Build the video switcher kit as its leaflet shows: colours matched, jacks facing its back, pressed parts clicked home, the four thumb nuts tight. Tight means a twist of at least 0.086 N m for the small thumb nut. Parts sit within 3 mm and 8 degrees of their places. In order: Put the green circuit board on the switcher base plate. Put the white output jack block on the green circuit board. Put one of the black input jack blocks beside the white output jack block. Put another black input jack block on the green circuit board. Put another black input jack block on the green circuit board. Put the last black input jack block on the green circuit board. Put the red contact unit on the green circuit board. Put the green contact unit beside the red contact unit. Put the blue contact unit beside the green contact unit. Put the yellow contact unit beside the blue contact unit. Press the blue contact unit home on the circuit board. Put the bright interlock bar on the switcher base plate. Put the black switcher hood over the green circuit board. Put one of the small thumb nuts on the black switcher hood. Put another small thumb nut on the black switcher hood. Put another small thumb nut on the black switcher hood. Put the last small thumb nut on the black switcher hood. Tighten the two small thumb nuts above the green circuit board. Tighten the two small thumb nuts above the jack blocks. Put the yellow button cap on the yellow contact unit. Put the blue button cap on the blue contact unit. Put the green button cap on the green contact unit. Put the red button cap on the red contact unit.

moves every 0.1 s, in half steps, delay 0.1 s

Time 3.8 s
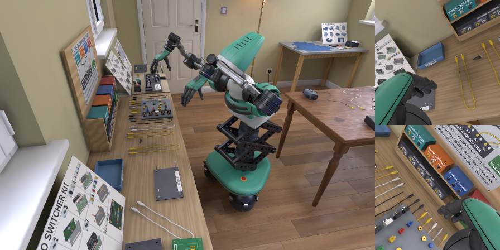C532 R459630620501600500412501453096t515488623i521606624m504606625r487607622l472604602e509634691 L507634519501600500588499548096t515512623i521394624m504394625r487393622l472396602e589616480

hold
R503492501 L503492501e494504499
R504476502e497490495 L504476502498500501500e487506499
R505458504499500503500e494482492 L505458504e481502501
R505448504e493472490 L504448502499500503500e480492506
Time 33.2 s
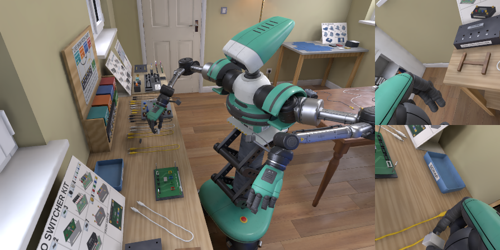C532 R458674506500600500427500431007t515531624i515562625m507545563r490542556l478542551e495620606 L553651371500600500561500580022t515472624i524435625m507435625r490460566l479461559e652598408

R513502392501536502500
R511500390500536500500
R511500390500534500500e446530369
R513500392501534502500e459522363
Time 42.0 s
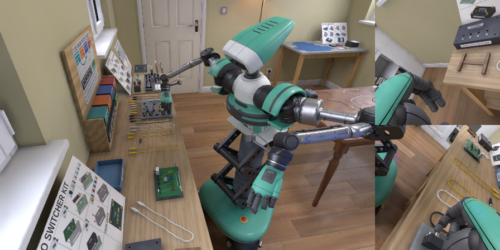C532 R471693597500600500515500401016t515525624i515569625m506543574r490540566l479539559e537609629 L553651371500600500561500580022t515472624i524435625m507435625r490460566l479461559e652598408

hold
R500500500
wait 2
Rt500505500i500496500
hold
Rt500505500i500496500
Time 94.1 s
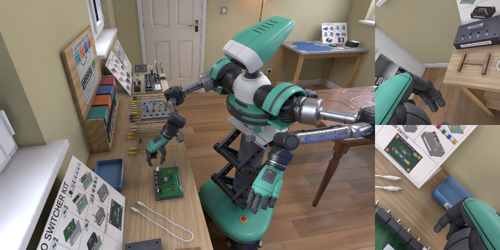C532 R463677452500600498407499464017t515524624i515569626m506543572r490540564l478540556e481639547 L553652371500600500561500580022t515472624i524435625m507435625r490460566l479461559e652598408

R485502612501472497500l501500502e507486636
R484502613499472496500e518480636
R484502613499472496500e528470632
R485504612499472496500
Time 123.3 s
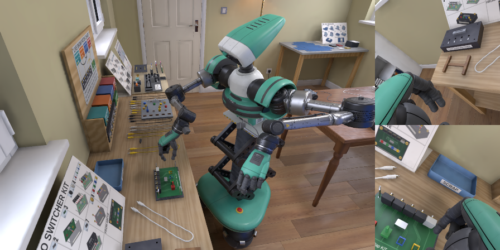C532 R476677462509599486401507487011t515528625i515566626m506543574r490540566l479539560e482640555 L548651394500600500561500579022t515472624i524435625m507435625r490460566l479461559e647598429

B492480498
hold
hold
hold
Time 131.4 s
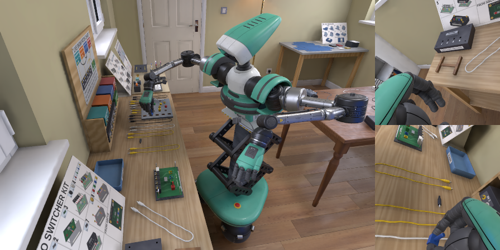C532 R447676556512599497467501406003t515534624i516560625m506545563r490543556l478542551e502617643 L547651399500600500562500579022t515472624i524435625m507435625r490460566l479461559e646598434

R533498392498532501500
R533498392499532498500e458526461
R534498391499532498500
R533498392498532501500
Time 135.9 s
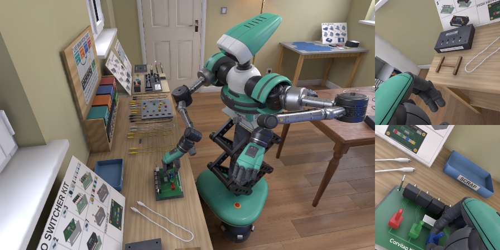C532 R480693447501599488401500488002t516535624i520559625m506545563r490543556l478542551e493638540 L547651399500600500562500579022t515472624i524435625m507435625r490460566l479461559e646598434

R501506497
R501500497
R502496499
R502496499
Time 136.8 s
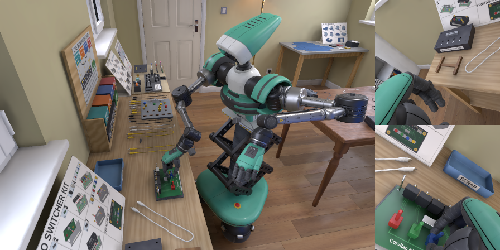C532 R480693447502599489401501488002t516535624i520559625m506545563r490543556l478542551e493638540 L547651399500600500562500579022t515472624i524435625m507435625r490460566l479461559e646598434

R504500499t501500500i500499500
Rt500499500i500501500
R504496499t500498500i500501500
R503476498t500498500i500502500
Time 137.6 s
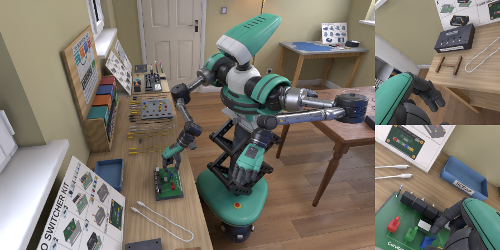C532 R480682448503599488401501486009t516530624i520565626m506545563r490543556l478542551e488633544 L547652399500600500562500579022t515472624i524435625m507435625r490460566l479461559e646598434

R469476589500474500500t499498500i496501499m500500507r500498507l501498506e442496606
R465494604500470500500m500500506l501499504e446502625
R465500607500468500500i498500500m500500505r500501503l500500503e456500630
R465502604502468499500r500500502l500500502e470496633
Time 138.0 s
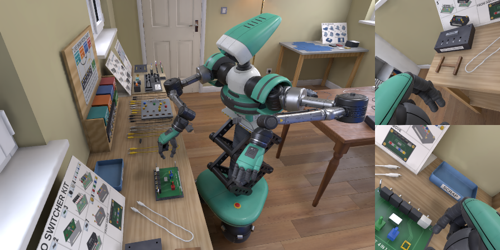C532 R474677467504599488405500468012t515528624i516566625m506544571r490541563l478540557e477632568 L547652399500600500562500579022t515472624i524435625m507435625r490460566l479461559e646598434

R465502604502470499500r500500502e484494632
R466500606500470500500m500500501e496490634
R467502608500470500500r500500501l501500501e506484632
R469502606502470499500r500499501
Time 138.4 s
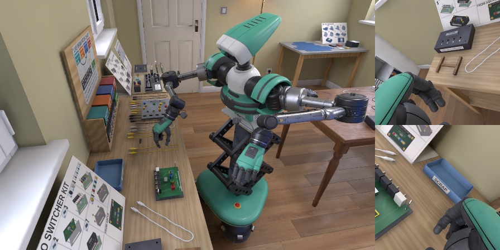C532 R467677489506599490415500448012t515528624i515566625m507544573r490541565l478540558e475630596 L547652399500600500562500579022t515472624i524435625m507435625r490460566l479461559e646598434

R468500605502470499500
R471500605500468500500l500499501
R475500608500468500500
R477500608500470500500
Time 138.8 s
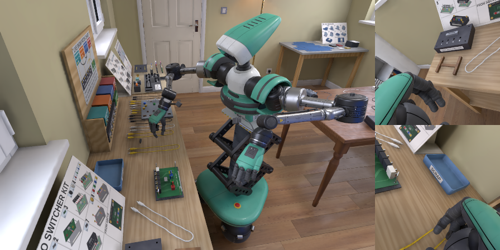C532 R461677509508599491427500432012t515528624i515566625m507544574r490540566l479539559e481627615 L547651399500600500562500579022t515472624i524435625m507435625r490460566l479461559e646598434

R479500607502470499500
R482500607502470499500
R482500607500470500500
R485502608500470500500
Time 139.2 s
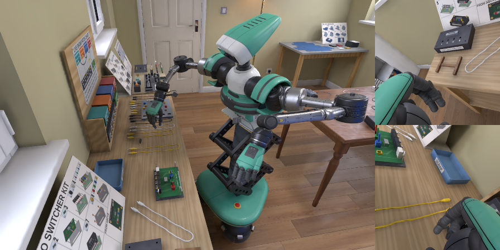C532 R457677534510599494446500416012t515528624i515566625m507544574r490540566l478539560e496619638 L547651399500600500562500579022t515472624i524435625m507435625r490460566l479461559e646598434

R487502608501470497500
R490502609501468497500
R491502611502468499500
R493502609502470499500
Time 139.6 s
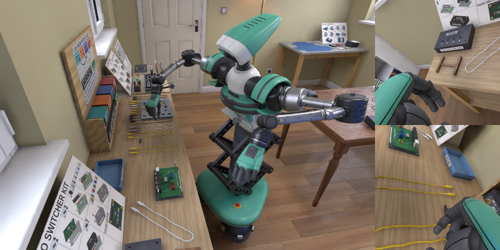C532 R454677557511599495466500406012t515528624i515566625m507544574r490540566l478539560e508613647 L547651399500600500562500579022t515472624i524435625m507435625r490460566l479461559e646598434

R496502610502470499500
R499502610502468499500
R499502610502468499500e526498513
R499502610501468497500
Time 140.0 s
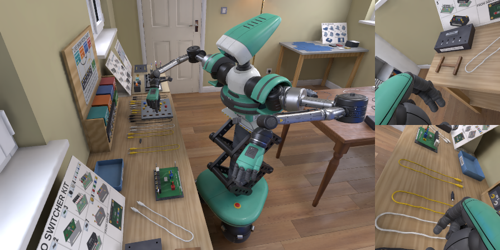C532 R454677578511599498484499401012t515528624i515566625m507544574r490540566l478539560e514610651 L547651399500600500562500579022t515472624i524435625m507435625r490460566l479461559e646598434

R497502609501468497500
R500508605503468498500
R499514593503470498500
R499526562
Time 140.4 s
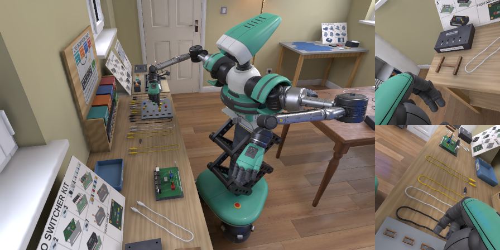C532 R453678601512599500506499400012t515528624i515566625m507544574r490540566l478539560e518610652 L547651399500600500562500579022t515472624i524435625m507435625r490460566l479461559e646598434

R500536532503492498500
R501528509
R501510502
hold
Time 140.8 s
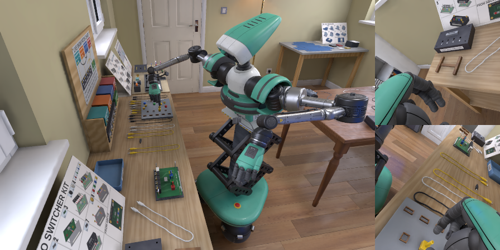C532 R453683609512599502515500401012t515528624i515566625m507544574r490540566l478539560e516610651 L547651399500600500562500579022t515472624i524435625m507435625r490460566l479461559e646598434

hold
R497516499
R496534498499498498500
R496538498
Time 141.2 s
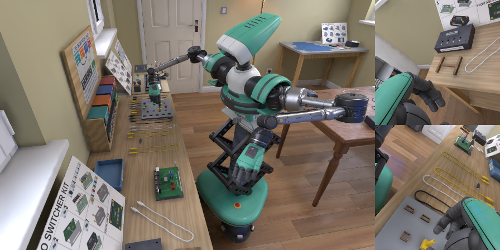C532 R453687609513599502515500401012t515528624i515566625m507544574r490540566l478539560e514611651 L547651399500600500562500579022t515472624i524435625m507435625r490460566l479461559e646598434

R497532499
R500528500
R503522501
hold
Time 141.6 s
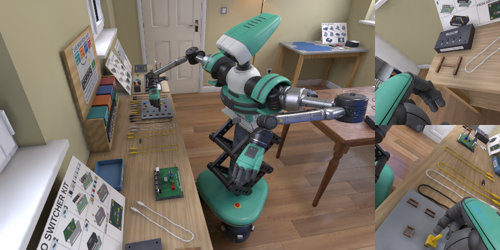C532 R453693609513599502516500401012t515528624i515566625m507544574r490540566l478539560e512612650 L547651399500600500562500579022t515472624i524435625m507435625r490460566l479461559e646598434

R500502500
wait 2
R500500500t500504500i500496500
hold
Rt500504500i500496500
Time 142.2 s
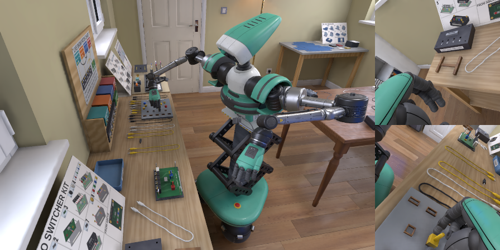C532 R453693609513599502516500401008t515530624i515563625m507544574r490540566l478539560e512612650 L547651399500600500562500579022t515472624i524435625m507435625r490460566l479461559e646598434

Rt500504500i501495500
Rt500504500
Rt500504500i499500500
Rt500504499i500495499
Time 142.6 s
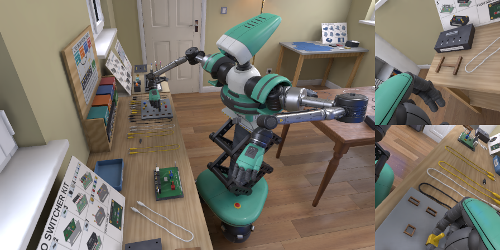C532 R453693609513599502516500401004t515533625i516561626m507544574r490540566l478539560e512612650 L547651399500600500562500579022t515472624i524435625m507435625r490460566l479461559e646598434

Rt501509497i502490497m500500497r500501498l501501498
Rt501513495i503484494r500500497
Ri502486495m500500497l501501497
R500492500t501514496i502485495m500500497r500500497
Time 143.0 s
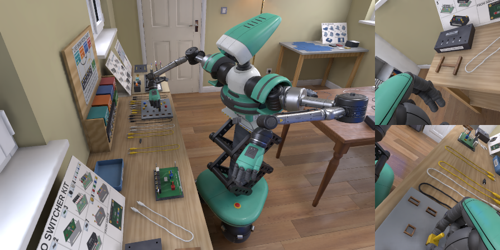C532 R453693609513599502516500401003t515534624i516560625m507544571r490540564l479540557e512612650 L547651399500600500562500579022t515472624i524435625m507435625r490460566l479461559e646598434

R500480500m500500497r500500497l501500498
R500468500m500500497l500500498
R500462500m500500497r500500497l500500498
R500470500
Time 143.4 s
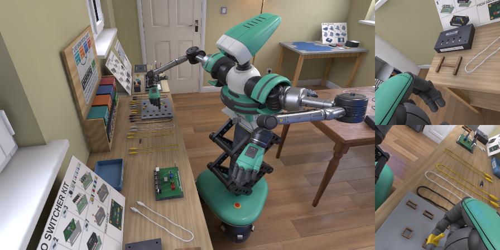C532 R453688609513599502516500401003t515534624i516559625m507544567r490540561l479540555e514611650 L547651399500600500562500579022t515472624i524435625m507435625r490460566l479461559e646598434

R500484500m500500497r500501497l500501498
R500496500
Rm500500497r500501498l500501498
hold
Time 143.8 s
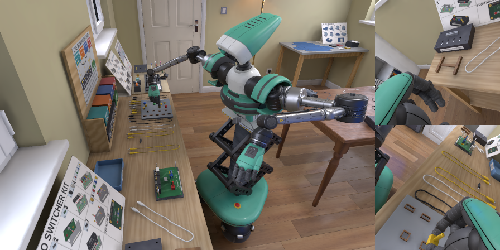C532 R453686609513599502516500401003t515534624i516559625m507544564r490541558l478541552e514611651 L547651399500600500562500579022t515472624i524435625m507435625r490460566l479461559e646598434

hold
R501474497m500501499r500501499l500501499
R500448490500502500500
R502446460500512500500
R502460426500522500500t502514495r500501499
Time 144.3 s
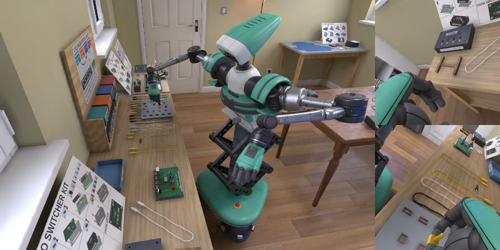C532 R453679607513599501514500401003t515534624i516559625m507545562r490542557l478542551e516610652 L547651399500600500562500579022t515472624i524435625m507435625r490460566l479461559e646598434

R501478400500530500500
R500492391500532500500
R502500387500534500500
R502500387498534501500
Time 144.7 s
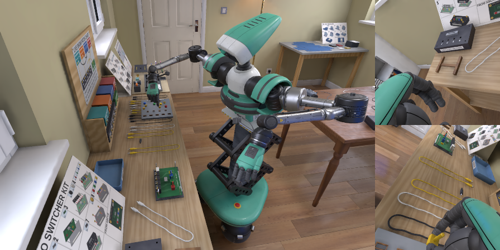C532 R453675586514599500493501400003t515534624i516560626m507545562r490543556l478542551e515610651 L547651399500600500562500579022t515472624i524435625m507435625r490460566l479461559e646598434

R504500386498534501500
R502500384498534501500
R505500385498534501500
R508498385498534501500
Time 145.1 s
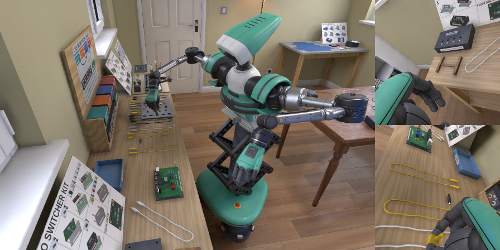C532 R453676565513599497471501404003t516534624i516560626m507545562r490543556l478542551e509612648 L547651399500600500562500579022t515472624i524435625m507435625r490460566l479461559e646598434

R511498386498534501500
R512500384498534501500
R515500385499534503500e436526442
R518500385499534503500
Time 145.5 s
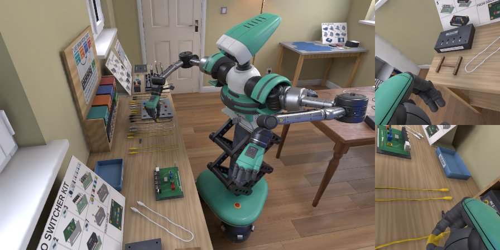C532 R456676538512599493446501416003t516534624i516560626m507545562r490543556l478542551e495619637 L547651399500600500562500579022t515472624i524435625m507435625r490460566l479461559e646598434

R519500387499534503500
R525502388500534500500
R526500390500534500500
R528500389500534500500
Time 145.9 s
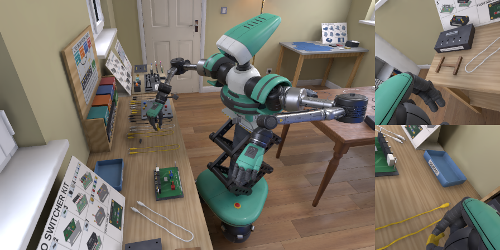C532 R460676514510599491427501431003t516534624i516560626m507545562r490543556l478542551e482626618 L547651399500600500562500579022t515472624i524435625m507435625r490460566l479461559e646598434

R532500388501534502500e457526374
R536500390501534502500e468520366
R537500392501534502500e482518362
R537502392500534500500e495516360
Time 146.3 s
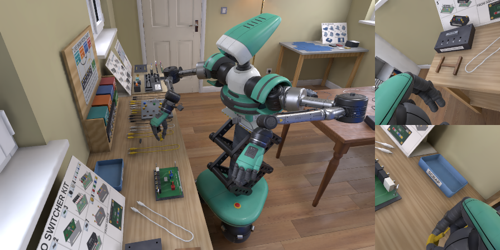C532 R467676491507599489413501451003t516534624i516560626m507545562r490543556l478542551e475631590 L547651399500600500562500579022t515472624i524435625m507435625r490460566l479461559e646598434

R537500392500534500500e509512358
R537500392501534502500e521508359
R538504393501534502500e537504363
R537510402499532503500e547504375
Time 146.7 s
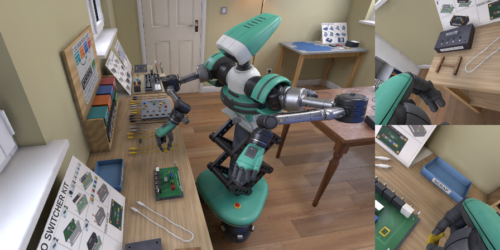C532 R474676468504599489403501474003t516534624i516560626m507545562r490543556l478542551e479633560 L547652399500600500562500579022t515472624i524435625m507435625r490460566l479461559e646598434

R526530429498522501500e543510414
R515552458500512500500
R504558485
R501548497
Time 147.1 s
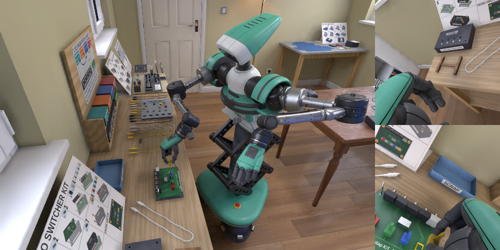C532 R479682455503599488401501488003t516534624i516560626m507545562r490543556l478542551e486634548 L547652399500600500562500579022t515472624i524435625m507435625r490460566l479461559e646598434

R499530503
hold
hold
hold
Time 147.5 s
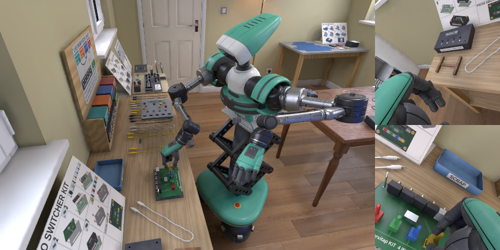C532 R479689455502599488401501488003t516534624i516560626m507545562r490543556l478542551e487638548 L547651399500600500562500579022t515472624i524435625m507435625r490460566l479461559e646598434

hold
hold
R498500501
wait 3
R503504501499498503500
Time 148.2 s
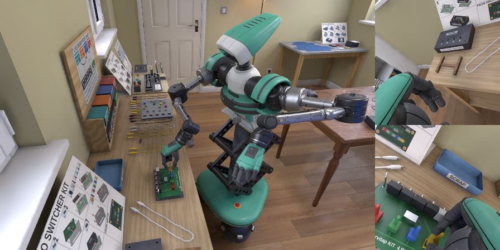C532 R479689455502599488401501488003t516534624i516560626m507545562r490543556l478542551e487638548 L547651399500600500562500579022t515472624i524435625m507435625r490460566l479461559e646598434

R504510499499498506500
R503512501498498504500
R498508501
R497506502
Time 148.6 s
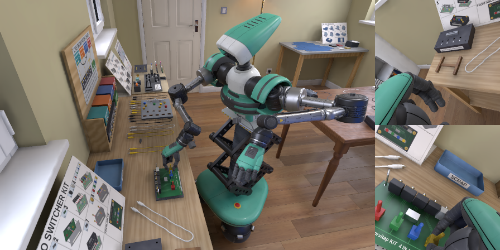C532 R479691455500599487401498487003t516534624i516560626m507545562r490543556l478542551e487638548 L547652399500600500562500579022t515472624i524435625m507435625r490460566l479461559e646598434

R498506501
R500508500
R500508500
hold
